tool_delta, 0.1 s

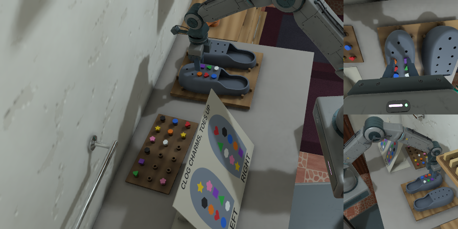R 9 1150 1181, 0 100 0, 29 0 96, 32. Base. Camera 1272, -6 77 63, 100 8 0

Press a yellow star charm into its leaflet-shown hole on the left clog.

R517452503500500501500 B500500500
